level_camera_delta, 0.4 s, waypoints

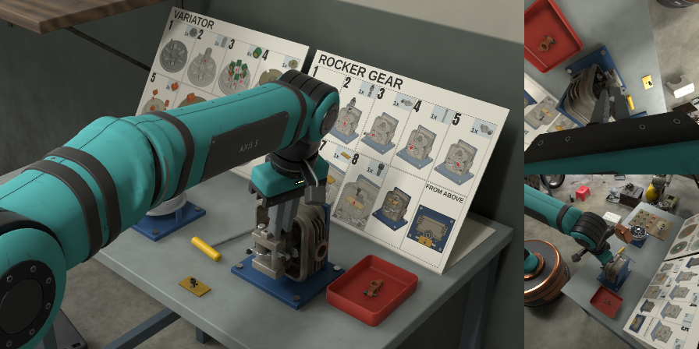R 31 620 937, -11 98 17, -83 0 -55, 11. Camera 756, 0 49 87, 100 0 0

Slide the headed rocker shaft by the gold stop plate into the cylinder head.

R499517500500500500489
